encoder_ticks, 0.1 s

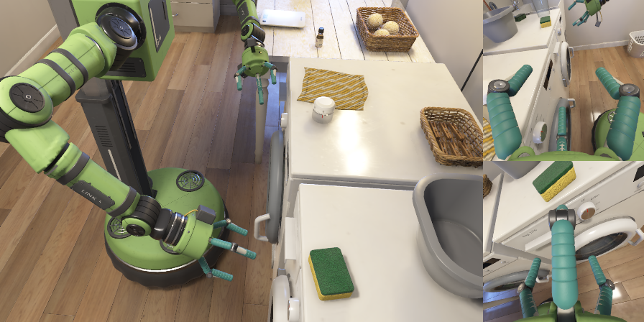R joints 47 106 -97 103 90 23 -4, 407 -561 856, 89 -5 -46, -1 -100 8, 102. L joints 72 45 -99 119 -72 7 -25, 408 -64 923, 14 -94 -30, -93 -23 28, 102. Torso joints 682. Camera 430 -937 1528, -6 70 -72, 100 8 0
2581,3252,940,3226,3069,2310,1999,102,2866,2563,924,3398,1231,2129,1767,102,682

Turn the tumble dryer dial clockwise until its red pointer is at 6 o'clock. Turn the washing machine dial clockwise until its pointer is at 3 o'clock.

2559,3101,852,3021,3046,2541,2010,102,2848,2552,771,3420,1312,1811,1791,102,683
